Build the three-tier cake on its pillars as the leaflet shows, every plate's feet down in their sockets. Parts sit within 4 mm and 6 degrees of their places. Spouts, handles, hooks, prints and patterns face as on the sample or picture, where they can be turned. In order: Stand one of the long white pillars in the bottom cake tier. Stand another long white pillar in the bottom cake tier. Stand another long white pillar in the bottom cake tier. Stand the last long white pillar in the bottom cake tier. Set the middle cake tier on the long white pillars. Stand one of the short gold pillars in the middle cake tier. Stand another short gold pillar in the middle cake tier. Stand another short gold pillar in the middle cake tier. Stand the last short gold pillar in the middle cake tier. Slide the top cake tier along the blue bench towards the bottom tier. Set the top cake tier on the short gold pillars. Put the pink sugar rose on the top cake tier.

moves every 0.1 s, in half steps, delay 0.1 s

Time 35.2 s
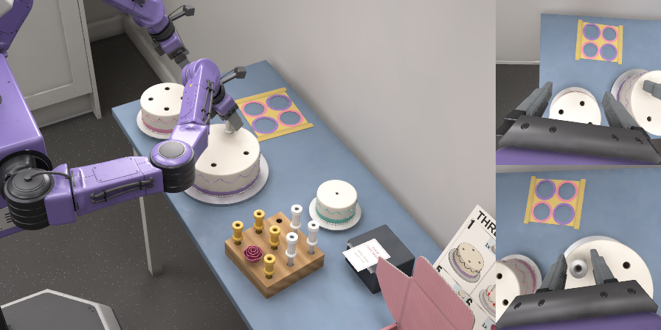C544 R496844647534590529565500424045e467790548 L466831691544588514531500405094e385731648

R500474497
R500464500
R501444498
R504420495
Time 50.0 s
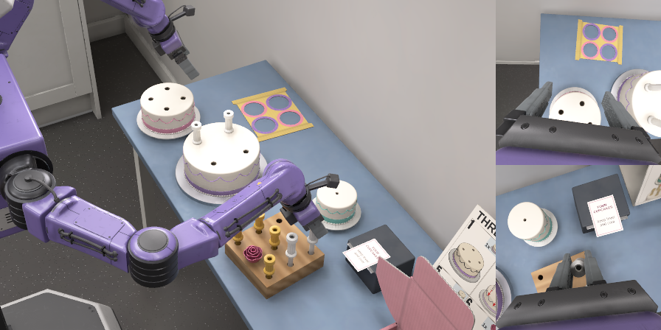C544 R547842551541590517539500408025e462790486 L466831691544588514531500405094e385731648

R485396526500498500500
R471408551
R457434583499494502500
R445458606499494502500e520486543
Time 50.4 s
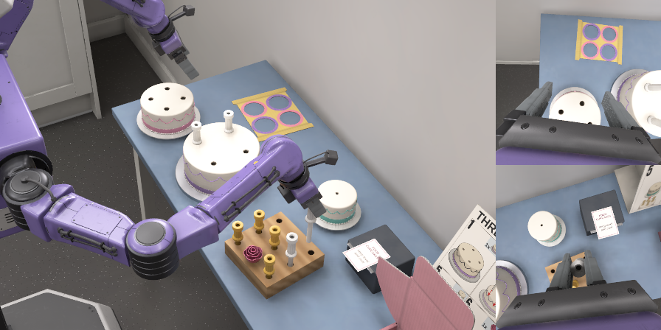C544 R545827556541590518540500408025e462785487 L466830691544588515531500405094e385731648

R437474623500492500500
R432480629500492500500
R431480631500492500500
R429482630500492500500
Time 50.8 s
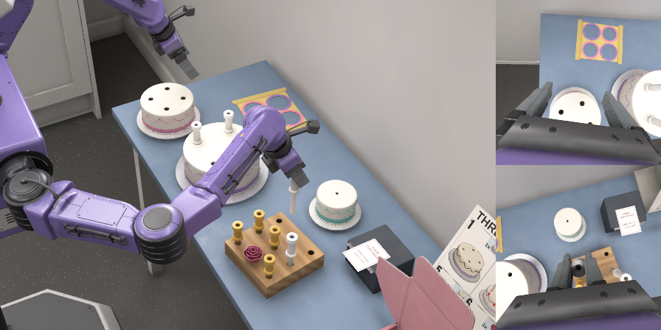C544 R535823575540590519544499410025e466783494 L466831691544588515531500405094e385731647

R429482630502492501500
R429482630502492501500
R432482629502492501500
R432482629500492500500e511488591
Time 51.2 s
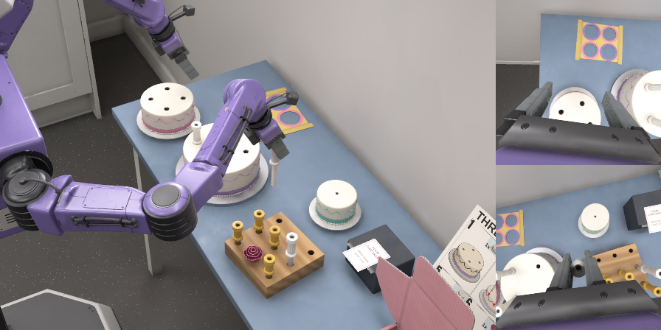C544 R524820595539590521547500412025e469780506 L466830691544588515531500405094e385731647

R433482628501492498500e508488596
R433482625501492498500e504492598
R440488613
R449496594500494500500
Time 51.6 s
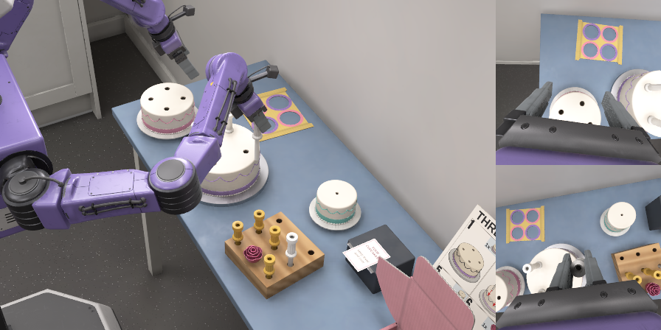C544 R514817615538590522551500414025e471777521 L466830691544588515531500405094e385731647

R467510563
R481518536
R492518514
hold
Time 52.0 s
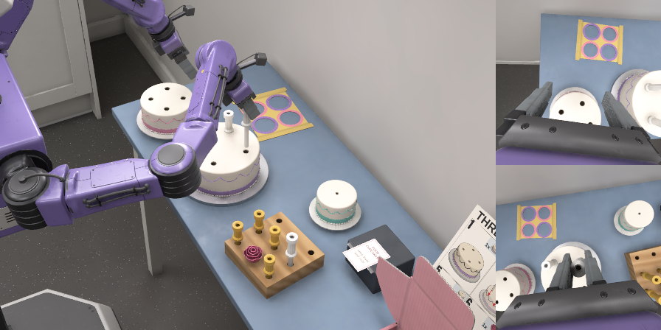C544 R508818626538590523553499415025e470777531 L466831691544588514531500405094e385731648

hold
hold
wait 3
R500510500
R500520500
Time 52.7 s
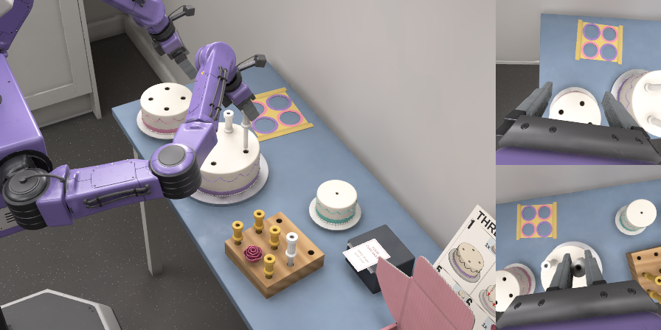C544 R508819626538590523553500415025e470778532 L466831691544588514531500405094e385731648

R500530500
R500536500
R498544499
R498554499
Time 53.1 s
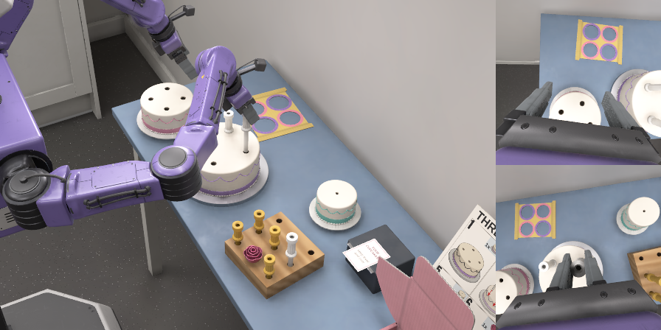C544 R508823626538590523553500415025e470780531 L466831691544588514531500405094e385731648

R498568499
R500576500
R500578500
R500576500
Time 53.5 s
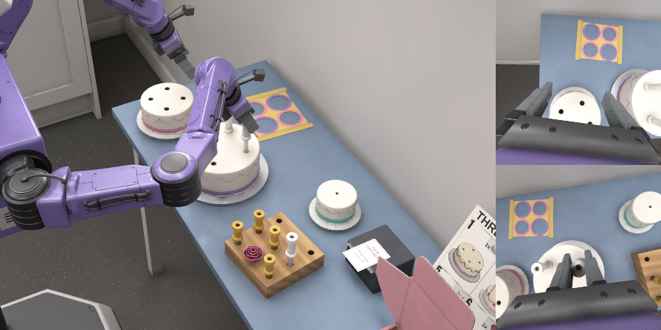C544 R508831626538589523553499415025e471783531 L466830691545588515531500405094e385731648

R500568500
R500556500
R500540500
hold
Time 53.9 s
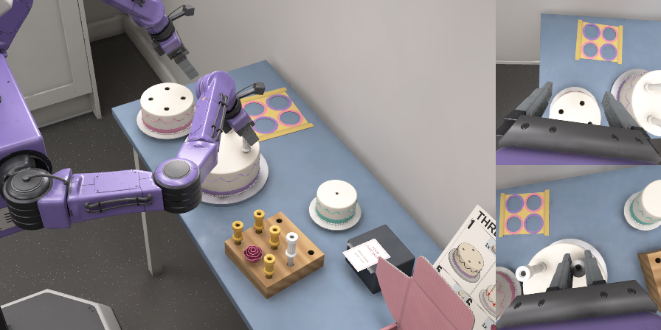C544 R508840626538589523553499415025e471788531 L466830691545588514531500405094e385731648

hold
hold
hold
hold
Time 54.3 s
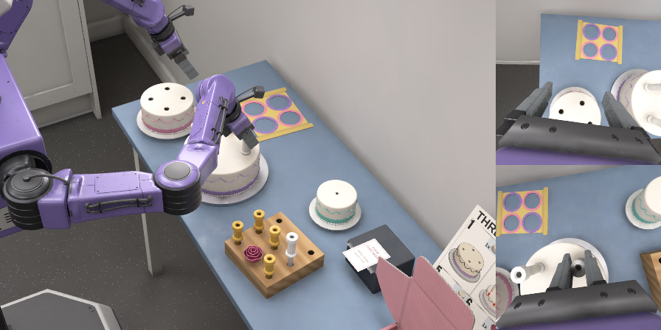C544 R508842626538589523553500415025e471789531 L466830691545588515531500405094e385731648

R502506501499500502521
R500504500
R502498501
R500488500
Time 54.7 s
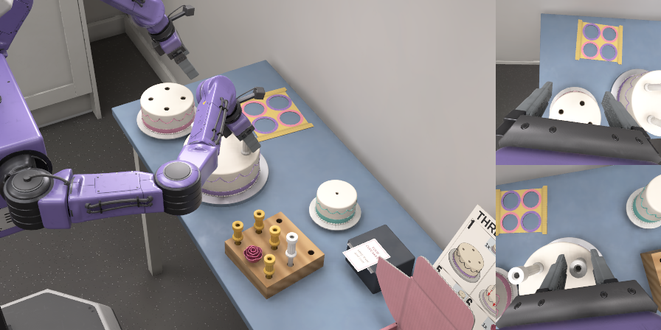C544 R508843626538590523553499415046e471789531 L466830691544588514531500405094e385731648

R499476502
R498462499
R501436498
R503416490
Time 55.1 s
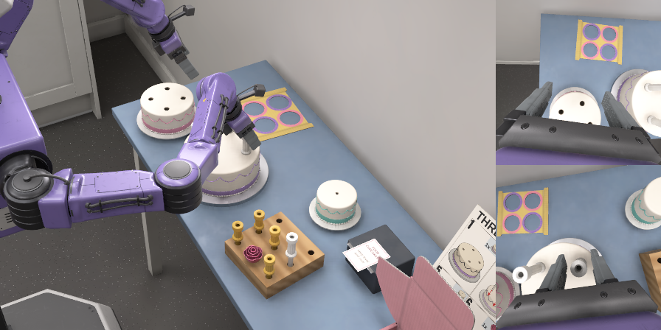C544 R508840626538590523553500415046e471788531 L466830691544588514531500405094e385731648

R510418467500502500500
R518438436500504500500
R530468405500508500500
R538492381499508502500e499506396
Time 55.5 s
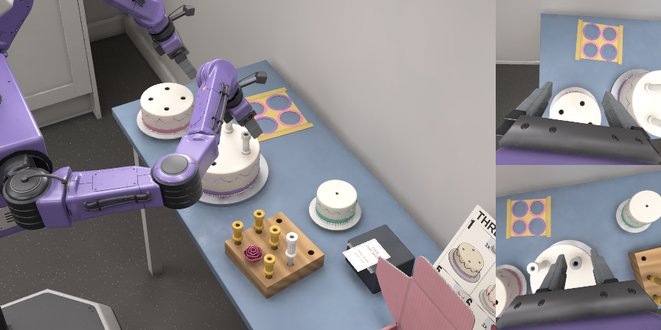C544 R509828622538590523552499415046e471782527 L466831691544588514531500405094e385731648

R543506367499510502500
R544512363499510502500
R544514363499510502500
R542514361499510502500
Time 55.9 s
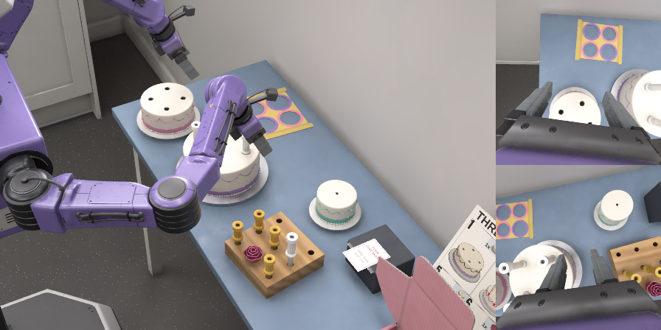C544 R516828602539590521548500412046e470783511 L466831691544588514531500405094e385731648

R542516361498510503500
R542514361498510503500
R542514361498510503500
R542514361499510502500
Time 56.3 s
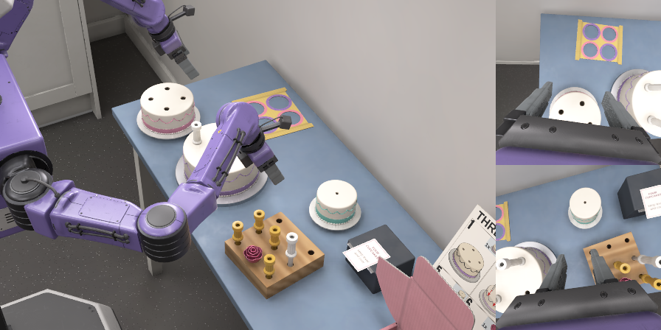C544 R522830581539590518543500410046e466784494 L466830691544588514531500405094e385731648

R542514361499510502500
R541514366499510502500
R539512376499508502500
R534510393499508502500
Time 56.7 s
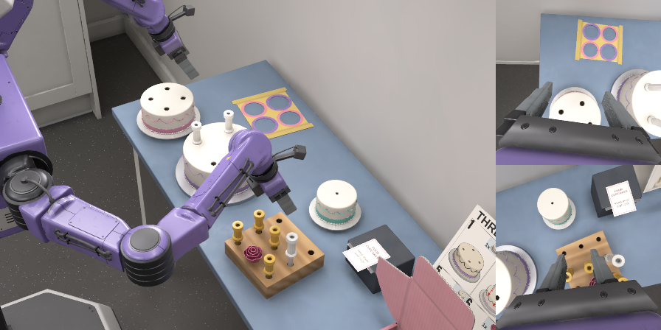C544 R529832559539591516538500408046e459785482 L466830691544588514531500405094e385731648

R524508418
R517506445
R509504469
hold
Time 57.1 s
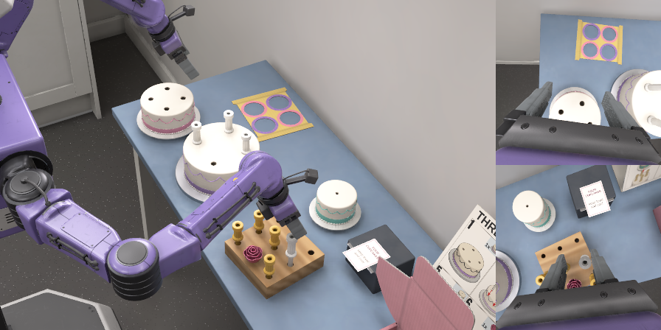C544 R534834544538591514535500406046e455786475 L466830691544588514531500405094e385731648

hold
hold
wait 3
R500512500
R500526500
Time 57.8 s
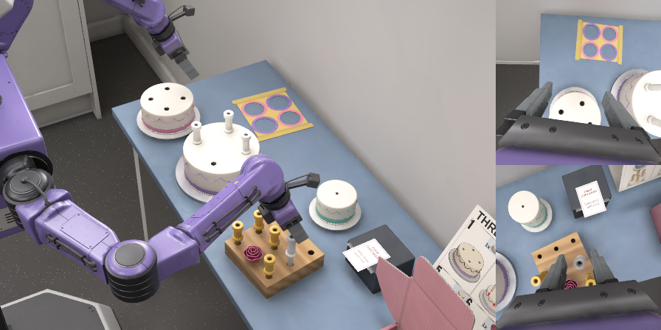C544 R534834542538591514535500406046e454786475 L466830691544588514531500405094e385731648

R500546500
R500556500
R500554500
R500542500e500516500 Le501500498
